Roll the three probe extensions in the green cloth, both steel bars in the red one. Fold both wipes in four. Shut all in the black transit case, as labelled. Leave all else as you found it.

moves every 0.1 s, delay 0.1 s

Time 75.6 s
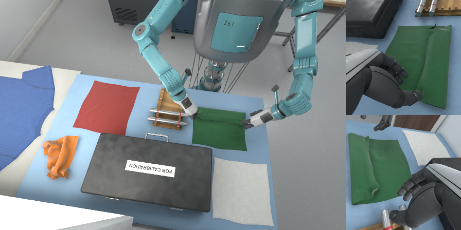C562 R519676349507595532561522423031t515524624i521570625m504570625e469631416 L593684342504591541579472554038t546462622i523405625m504414629e651646391

Lt500443457i503466478m501446475
Li501483485
Lt491485488i501492492m500489489
Lt494495497i500496495
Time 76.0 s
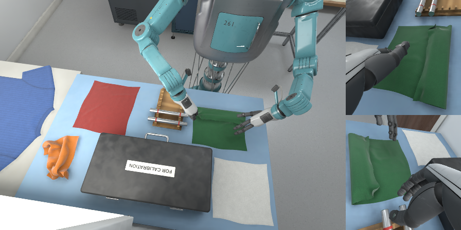C562 R519676349507594532561522423031t515524624i521570625m504570625e469631416 L593684342504591541579472555030t561399575i526360600m505350605e651646391

Lt496498500
L499501503498499500500
L497502506496497500500i500499499
L495504510494495501500
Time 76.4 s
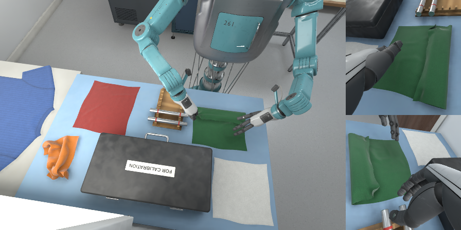C562 R519677349507594532561522423031t515524624i521570625m504570625e469631416 L593684343503592539578473556030t556397575i526357597m504347602e652647393

L494505513492494501500
L492505516491493501500
L491506517490493501500
L491507517489492501500
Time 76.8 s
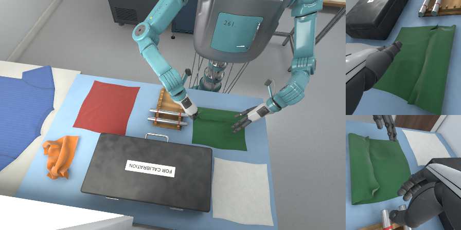C562 R519676349507594532561522423031t515524624i521570625m504570625e469631416 L590686348499596528573482566030t556396575i527356596m504347602e657653401

L490507517489492502500
L490507517490492502500
L490507516490492501500
L489508515489492501500
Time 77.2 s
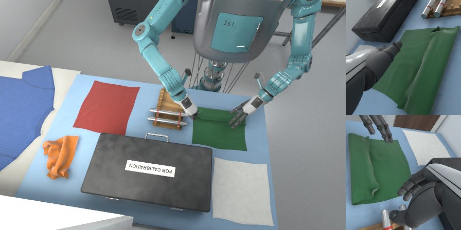C562 R519676349507594532561522423031t515524624i521570625m504570625e469631416 L585689355494599512565495576030t556396575i527356596m504347602e659660412

L489509515489492501500
L489509514489492501500
L489510513489492501500
L489512512489492502500
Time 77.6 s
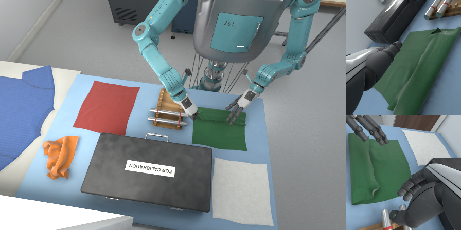C562 R519676349507594532561522423031t515524624i521570625m504570625e469631416 L581693360492600494555509583030t556396575i527356596m504347602e656665424

L489513512489492502500
L489515512490492503500
L488517512490492504500
L487519511490492504500
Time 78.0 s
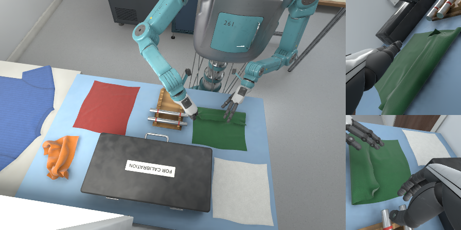C562 R519676349507594532561522423031t515524624i521570625m504570625e469631416 L576699365489597478543524587030t556396575i527356596m504347602e651670438

L488519510490492504500e484505531
L490518509490493503500e488503523
L491515508492494503500e491501515
L493511505494496503500e492501511
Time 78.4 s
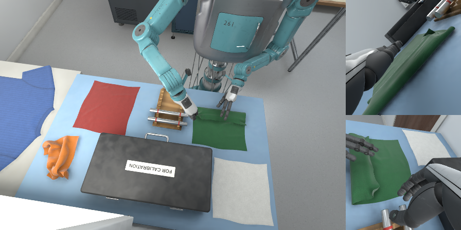C562 R519677349507594532561522423031t515524624i521570625m504570625e469631416 L571706369487592464532539587030t556396575i527356596m504347602e646671448

L495507503496497502500e492500509
L498505502
hold
hold
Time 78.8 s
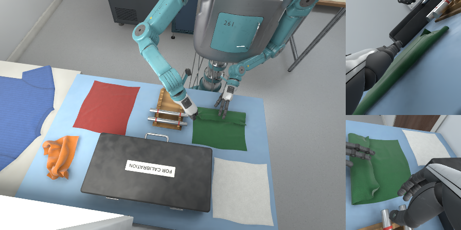C562 R519676349507595532561522423031t515524624i521570625m504570625e469631416 L569709370486590459528543586030t556396575i527356596m504347602e643671451

L500499499
L501499498
L501500496
L502501494499499500500
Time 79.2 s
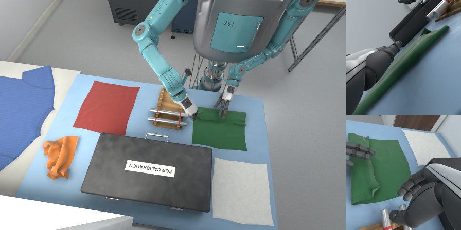C562 R519676349507594532561522423031t515524624i521570625m504570625e469631416 L569709369486590459528543586030t556396575i527356596m504347602e644671450

L503501492
L504501490
L505501489500499500500
L505501488
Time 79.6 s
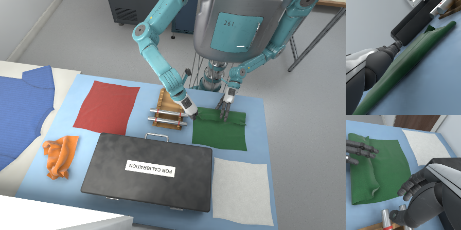C562 R519676349507594532561522423031t515524624i521570625m504570625e469631416 L571710365487590458527544586030t556396575i527356596m504347602e644671448

L505501488500499500500
L505501489
L505502489500499500500
L504505490
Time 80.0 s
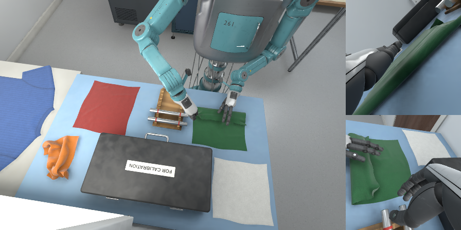C562 R519676349507595532561522423031t515524624i521570625m504570625e469631416 L573710360487590458525544586030t556396575i527356596m504347602e644671445

L503508492
L501509496
L500509498
L500508499
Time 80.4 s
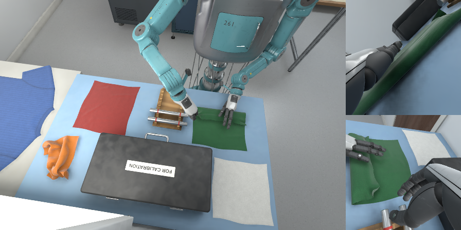C562 R519676349507594532561522423031t515524624i521570625m504570625e469631416 L573714358487590458525544586030t556396575i527356596m504347602e643671444

L500505499
L500503500
hold
hold
